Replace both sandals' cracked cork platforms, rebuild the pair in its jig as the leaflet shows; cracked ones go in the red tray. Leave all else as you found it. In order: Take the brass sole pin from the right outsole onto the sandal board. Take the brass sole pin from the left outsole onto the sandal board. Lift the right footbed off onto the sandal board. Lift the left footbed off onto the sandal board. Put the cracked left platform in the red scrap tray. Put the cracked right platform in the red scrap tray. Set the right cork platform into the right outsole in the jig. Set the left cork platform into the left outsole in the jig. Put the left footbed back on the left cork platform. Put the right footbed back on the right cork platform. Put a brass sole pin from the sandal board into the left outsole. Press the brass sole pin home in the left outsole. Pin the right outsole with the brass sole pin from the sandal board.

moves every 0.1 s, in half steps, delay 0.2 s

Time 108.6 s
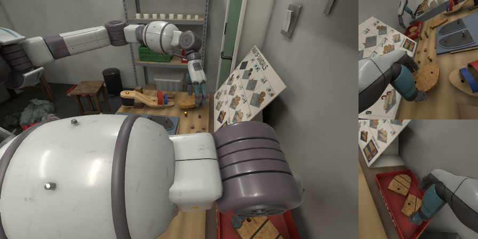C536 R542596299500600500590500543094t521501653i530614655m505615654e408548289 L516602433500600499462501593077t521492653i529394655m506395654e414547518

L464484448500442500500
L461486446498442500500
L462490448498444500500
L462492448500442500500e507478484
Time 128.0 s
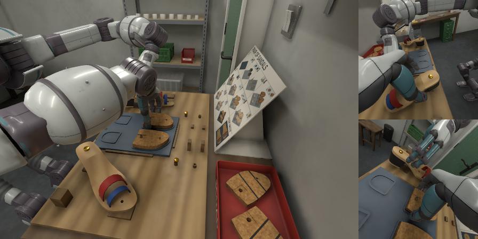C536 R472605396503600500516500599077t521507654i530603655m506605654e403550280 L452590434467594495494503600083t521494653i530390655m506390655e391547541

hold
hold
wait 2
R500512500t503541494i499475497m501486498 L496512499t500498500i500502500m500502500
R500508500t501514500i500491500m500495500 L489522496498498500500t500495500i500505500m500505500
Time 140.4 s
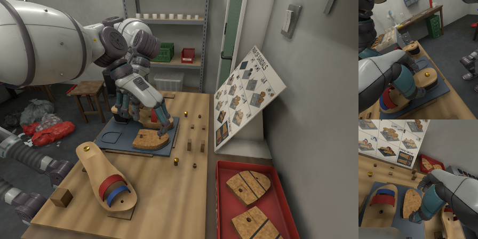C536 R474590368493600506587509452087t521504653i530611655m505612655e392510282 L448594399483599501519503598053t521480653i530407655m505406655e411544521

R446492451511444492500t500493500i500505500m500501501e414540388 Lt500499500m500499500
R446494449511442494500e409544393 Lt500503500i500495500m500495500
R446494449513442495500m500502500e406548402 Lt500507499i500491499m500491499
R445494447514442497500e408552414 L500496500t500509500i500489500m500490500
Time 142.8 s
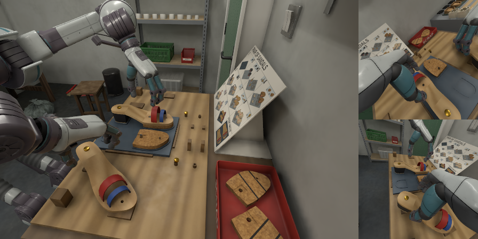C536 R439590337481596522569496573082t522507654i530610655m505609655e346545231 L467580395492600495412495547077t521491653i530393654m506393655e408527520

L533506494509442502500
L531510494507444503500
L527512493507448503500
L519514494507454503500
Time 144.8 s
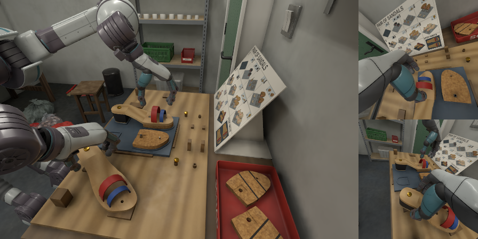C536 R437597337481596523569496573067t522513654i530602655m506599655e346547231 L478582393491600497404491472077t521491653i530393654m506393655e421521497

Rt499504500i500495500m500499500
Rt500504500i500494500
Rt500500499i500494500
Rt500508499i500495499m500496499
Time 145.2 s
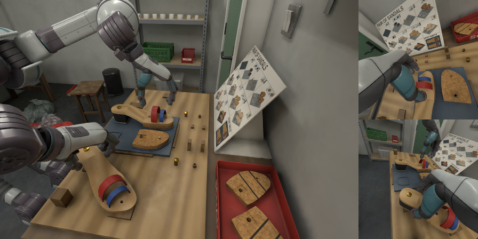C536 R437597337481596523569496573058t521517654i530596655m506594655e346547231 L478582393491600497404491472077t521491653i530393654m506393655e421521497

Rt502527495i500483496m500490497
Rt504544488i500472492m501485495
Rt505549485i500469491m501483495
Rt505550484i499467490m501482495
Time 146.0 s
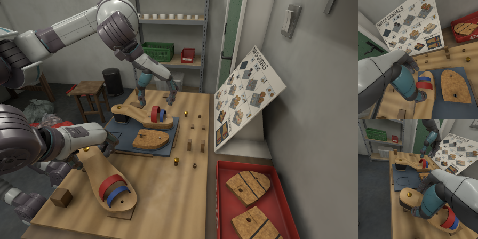C536 R437597337481596523569496573051t521521653i529592654m506592654e346547231 L478582393491600497404491472077t521491653i530393654m506393655e421521497

hold
hold
Lt500503501i499496501m500508497
Lt500510501i496488501m501528486
Lt500517500i494482499m502547460
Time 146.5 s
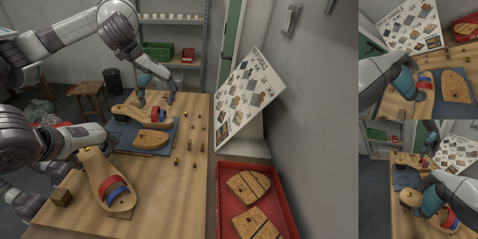C536 R437597337481596522569496573051t521520653i528592654m505592654e346547231 L478582393491600497404491472077t521491653i530393654m506394655e421521497

Lt500518498i493484497m502540452
Lt500512498m502520461
Li498496499
Lm501502492
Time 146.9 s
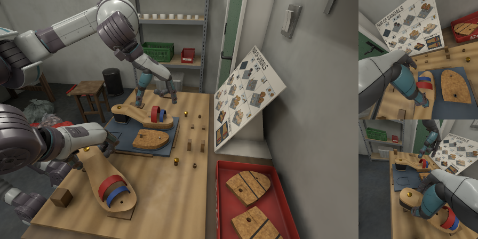C536 R437597337481596522569496573051t521520653i528592654m505592654e346547231 L478582393491600497405491472081t521510653i522373653m508444609e421521497

Lm500500494
hold
Lt500498501i500502501
R500494500 Lt500495501i500505501
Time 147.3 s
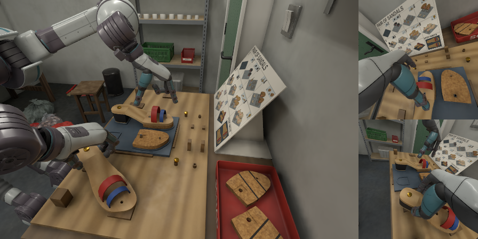C536 R437597337481596522569496573051t521520653i528592654m505592654e346547231 L478582393491600497404491472085t521514652i521370653m508446594e421521497

R500488502 Lt500492501i500508501
R501480508500496498500 Lt500490501i500509501
R501474518500490498500 Lt501489501i500509501
R505470540497480496500 Li500507500
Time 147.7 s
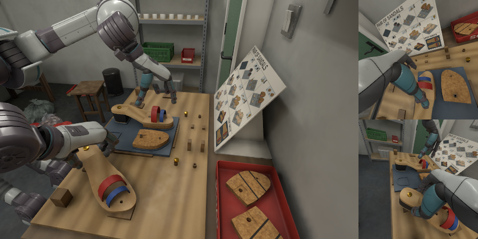C536 R437596338481596523569496573051t521520653i528592654m505592654e346547231 L478582393491600497404491472076t521508653i521378654m508446593e421521497

R508470562495470497500e567480534 Li500505500
R512472587495458495500t504550484e591480550 Lt500498498i500504500
R513478601497450494500e606488564 Lt499499500i500507501
R512490608497446493500e612496575 Lt500481501i502524500m500500497
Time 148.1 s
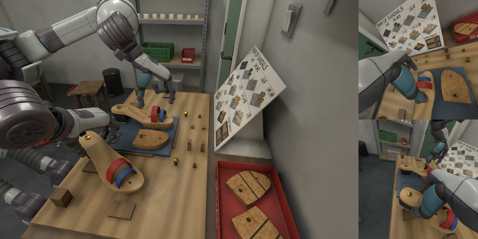C536 R438590346480596518556496583051t521520653i528592654m505592654e353545235 L478582393491600497404491472061t522498654i522387655m508446593e421521497

R511500600497448493500e604504576 Lt500499500i500499500m501500500
R510506584499456492500e584504568 Lt500491499i500503499m500500499
R506510562499466496500 Lt500508499i499487499m500500502
R502506532500482498500
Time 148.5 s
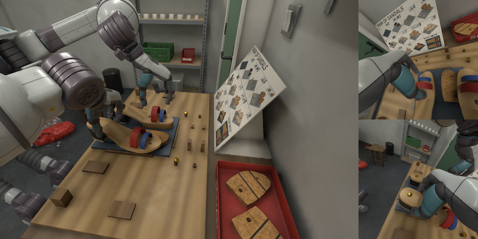C536 R441589367480598508523497597051t521520653i528592654m505592654e375543248 L478582393491600497405491472047t522489654i522397655m509446592e421520497

R500502510500494498500
Li500498500
hold
R500498500
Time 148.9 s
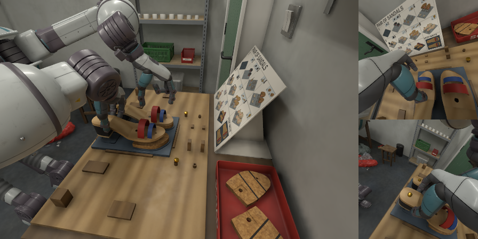C536 R441590373481598505511497599051t521520653i528592654m505592654e383545256 L478582393491600497404491472057t522495654i521389654m509446593e421520497

hold
hold
hold
R504502499500500498500 Lt500499500i500502500
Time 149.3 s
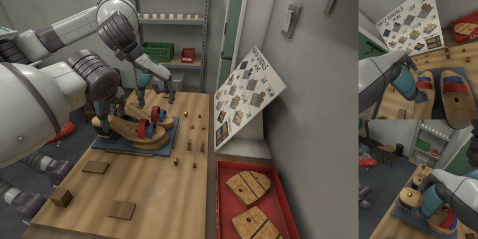C536 R442590373481598505511497599051t521520653i528592654m505592654e383545256 L478582393491600497405491472058t522495654i521389655m509446593e421520497

R510504500499500496500 Lt500496500i500506500
R512506500499500494500 Lt500493499i500509496
R510504500499500494500 Lt500491496i500505499
R506504501 Lt500494496i500504494
R502502502 Lt500497495i500503495
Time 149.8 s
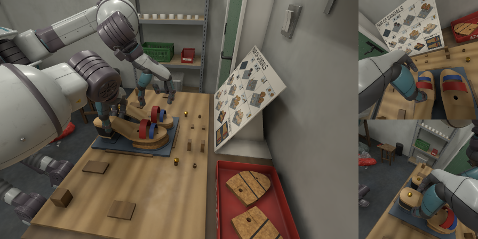C536 R443591373483598505511497599051t521520653i528592654m505592654e383545256 L478582393491600497405491472050t522491653i522396654m509446593e421520497

R500502500 Lt500496499i500504500m500500499
Lt501485501i502515500m500500497
Lt499500499i500500499m500501500
Lt499504497m500500501
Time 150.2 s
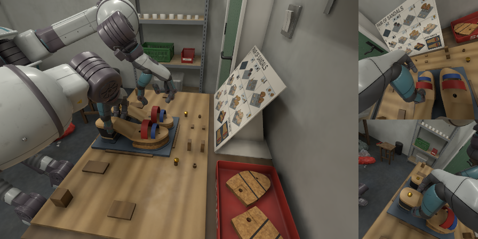C536 R444592373485599505511497599051t521520653i528592654m505592654e384545256 L478582393491600497404491472041t522484648i522400649m509446593e421520497

hold
Lt501500494i501499495
Lt503495489i502505490
R500500500t503550484i501468491 Lt503492488i503508489
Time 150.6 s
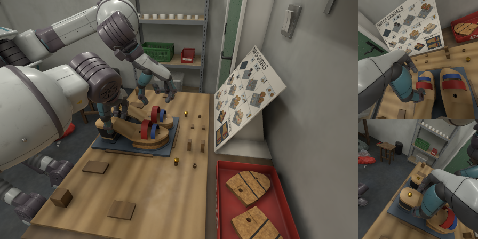C536 R444592373485599505511497599051t521520653i528592654m505592654e384545256 L478582393491600497404491472039t521483647i522401648m509446593e421520497

R498502500 Lt501491492i502509493
R498504500 Lt500490497i501509497
R500504500 Lt500492499
R502504500 Li501506499
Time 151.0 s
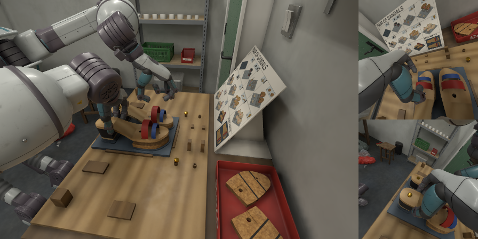C536 R444593373485599505511497599052t519520653i530592654m505593655e384546256 L478582393491600497405491472026t524475634i525410636m509446593e421520497

R502504500 Lt500497500
Rt507550484m500481494 Lt500500499
R502502500 Lt500499499i500501500
R502504500 Lt500501499i500502500
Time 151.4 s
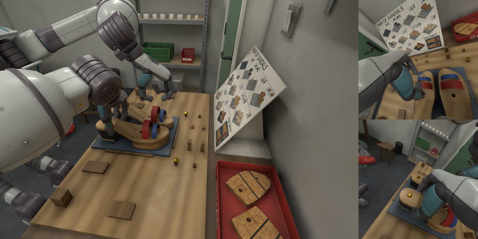C536 R444594373485599505511497599051t519520653i530592654m506593655e384546256 L478582393491600497405491472014t524466634i526418635m509446593e421520497

R502508500 Lt501494498i501508497m500500497
R502508500 Lt500499500i500500501m500500501
R500498500 Lt500500501m500500501
hold
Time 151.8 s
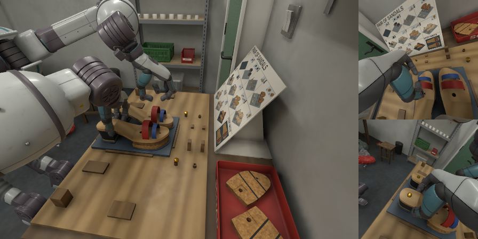C536 R444594373485599505511497599051t520520653i530592654m505593654e384547256 L478582393491600497404491472011t524465632i526421634m509445592e421520497

Li500498500
hold
hold
hold
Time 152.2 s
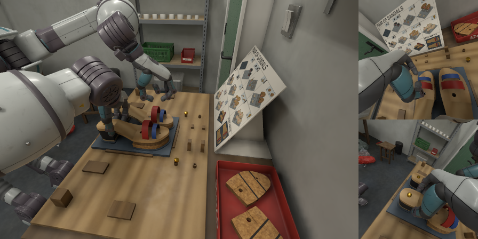C536 R444594373485599504511497599051t520520653i530592654m505593654e384547256 L478582393491600497405491472012t524465633i526419636m509446593e421520497

R500496500 Lt500499500i500502500
R500490500 Lt500498499i500502499
R500488500 Lt501492497i501507497m500500497
R500488500 Lt500499500i500501500m499500500
R500492500 Lt501496499i501505499m500500498
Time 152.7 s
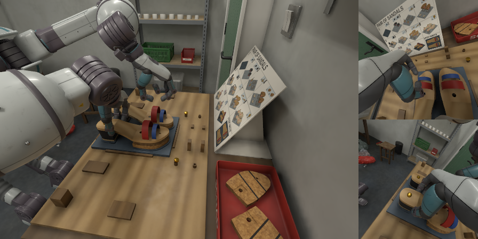C536 R444594373485599505511497599051t520520653i530592654m505593654e384547256 L478582393491600497404491472011t524464633i526420635m509446593e421520497

R500494500 Lt500503502i500497502m500500502
hold
Li499497501
hold
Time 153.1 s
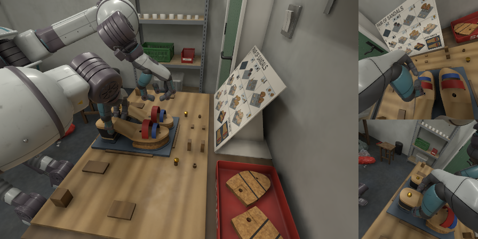C536 R444592373485599505511497599051t520520653i530592654m505593654e384546256 L478582393491600497404491472005t525460632i527424634m508446591e421520497

Rt507550484
hold
R498500500498502500500
R498500498498504500500
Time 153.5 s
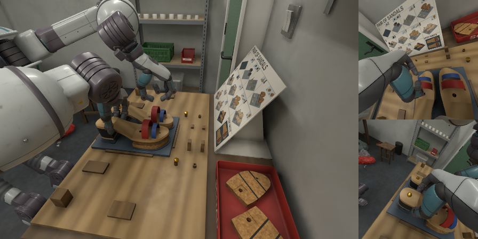C536 R444592373485599505511497599051t521520653i530592654m505592654e384546256 L478582393491600497404491472009t524463633i526421635m508446593e421520497

R498502498
R500504498500502500500
R500506500
R500504500
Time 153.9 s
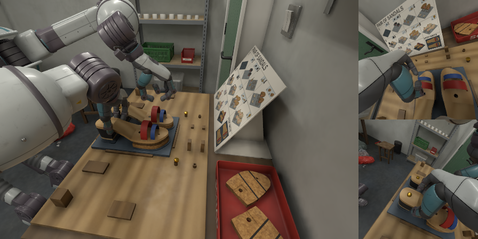C536 R444593372484599504513498599051t521520653i530592654m505592654e383546256 L478582393491600497404491472009t524463633i526421635m508446593e421520497

R500504502
R500504502
R502504502
R502504500
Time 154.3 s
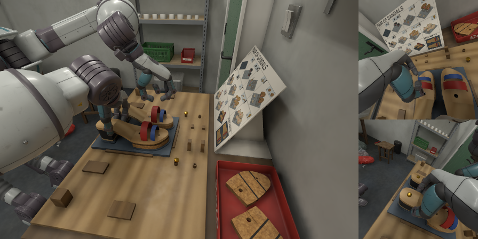C536 R444594373484599504513498599051t521520653i530592654m505592654e384546256 L478582393491600497404491472009t524463633i526421635m508446593e421520497

R502506500
hold
R500506500
R500498500
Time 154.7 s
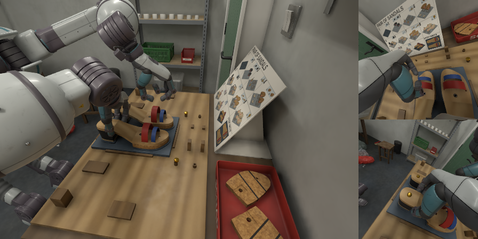C536 R444595373484599504513498599051t521520653i530592654m505592654e384547256 L478582393491600497404491472009t524463633i526421635m508446593e421520497

hold
hold
hold
hold
hold
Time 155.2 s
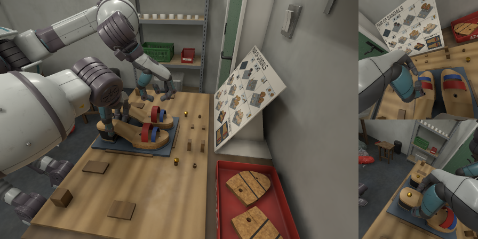C536 R444595373484599504513498599051t521520653i530592654m505592654e384547256 L478582393491600497405491472009t524463633i526421635m508446593e421520497

R500498500500500500500
R502498502
R503498504
R503500504
hold
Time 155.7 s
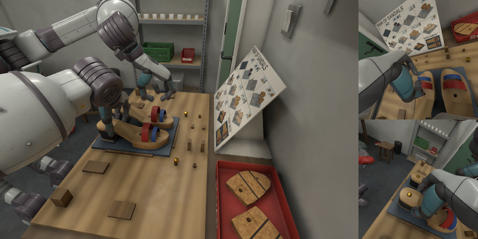C536 R445595373484599504513498599051t521520653i530592654m505592654e384547256 L478582393491600497404491472009t524463633i526421635m508446593e421520497

R502502498
R501502496
R501502494
R499502496
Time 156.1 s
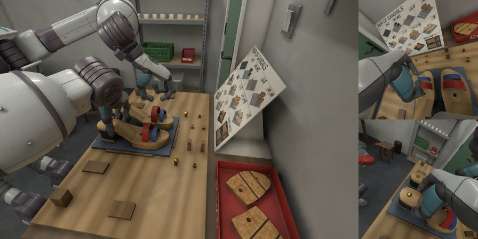C536 R445595373484599504513498599051t522520653i530592654m505592654e384547257 L478582393491600497404491472009t524463633i526421635m508446593e421520497

hold
R500500500
R500500502
R498502502
R500504500
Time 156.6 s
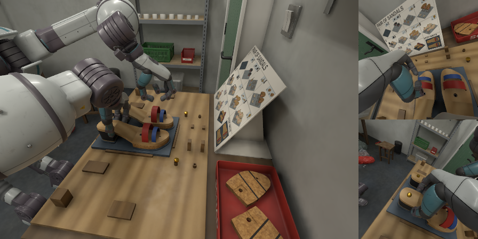C536 R445595372484599504513498599051t521520653i530592654m505592654e384548256 L478582393491600497405491472009t524463633i526421635m508446593e421520497

hold
R500502500
hold
hold
R500498500
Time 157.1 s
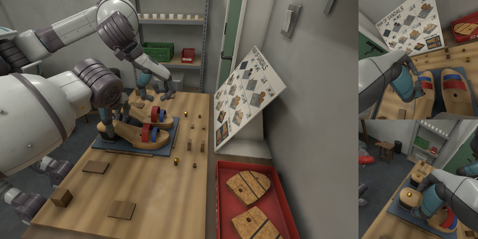C536 R444596373484599504513498599051t521520653i530592654m505592654e384548256 L478582393491600497404491472009t524463633i526421635m508446593e421520497

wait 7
R500502500t503536491i499477495m501487496 L519508513500498498500
R500504500t501511499i500493499m500496499 L540518527501496496500
Rt500499500i501500500m499500500 L560528539503496495500
Ri500501500m500501500 L570534546503496493500e499518514
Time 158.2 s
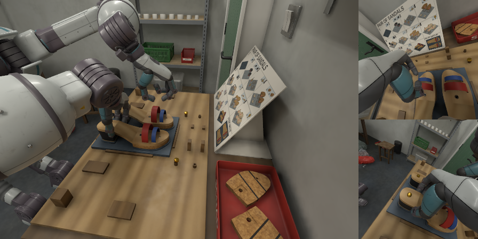C536 R444596372484599504513498599052t521520653i529592655m505592654e384548256 L481583394492600497405492471009t524463633i526421635m508446593e421521498

Ri500501500 L577542551502494491500
Rt500501500i500501500m500501500 L574550549502494489500
R498500500t500498500i500503500m500503500 L565560545502494491500
Rt500495500i500507500m500507500 L556564536502494491500e507528503
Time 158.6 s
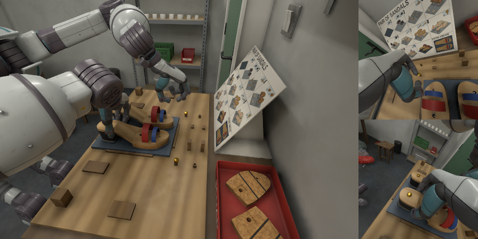C536 R444596373484599504513498599056t521517653i530594655m505594655e384548256 L495590404496600499405496468009t524463633i526421635m508446593e421525500

R500496500t500493500i500510500m501509500 L542562527502494491500
R502492500t500493500i500510500m501510500 L526554518
R502484498 L512534508501498496500
R504476497500504500500t500498500i500502500m500503500
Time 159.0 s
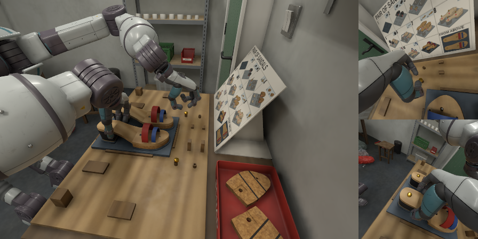C536 R444596373484599504513498599071t521512653i530603655m506602655e384548256 L505602410501600500407501464009t524463633i526421635m508446593e422531501

R503472493500512500500
R502472489500522498500 L500498500
R499480484499534496500t500501500e464466472
R499486482497544496500e458458469
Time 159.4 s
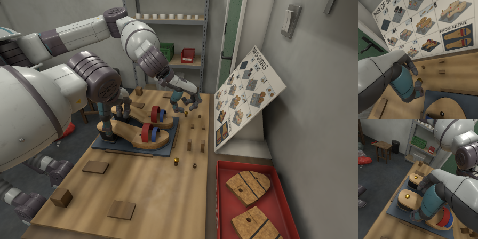C536 R445591372484599505518498598078t521509653i530607655m506607655e383547256 L506605411502600501407502463009t524463634i526421635m508446593e423533501

R498490478497552496500e448458463
R496492478497556494500e449454469
R496496476497558494500e450456471
R496498476497560494500e455452480
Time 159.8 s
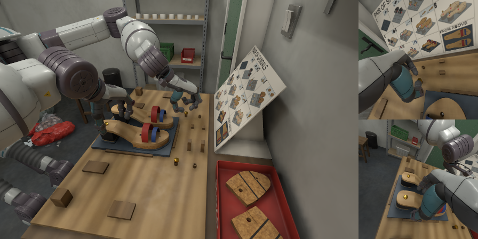C536 R445588368489599508548499588077t521509653i530607655m506607655e375539250 L507605411502600501407503464009t524463634i526421635m508446593e423533501

R498498476495560495500
R496498476495558495500
R496498478493558497500
R496502478493558497500e493464507
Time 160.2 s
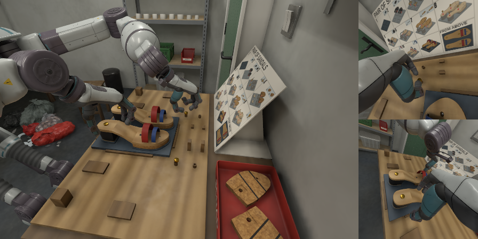C536 R445588363495600508579499561077t521510653i530607655m506607655e367530245 L506605411502600501407503464009t524463634i526421635m508446593e423534501

R498504480493558497500e503464514
R499508482494558499500e514470522
R499512486492556500500e526470530
R498516488492554501500e533476534
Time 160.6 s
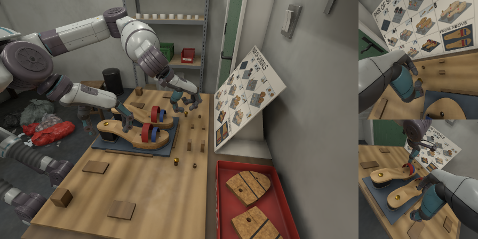C536 R444588359500600506597499525077t521510653i530607655m506607655e364523246 L506605411502600501407503464009t524463634i526421635m508446593e423533501

R499514492492546501500e538496529
R499512494494536501500e537516522
R500508498496522501500e527516515
hold
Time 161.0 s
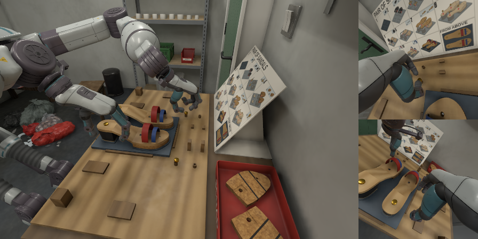C536 R444590357501600503600500491077t521510653i530607655m506607655e370520251 L506605411502600501407503463009t524463634i526421635m508446593e423533501

hold
hold
hold
R500502500
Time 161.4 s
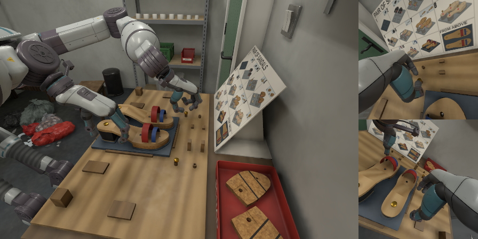C536 R444591356501600502599500484077t521510653i530607655m506607655e373522253 L506605411502600501407503464009t524463633i526421635m508446593e423533501

hold
R500504500
hold
hold
hold
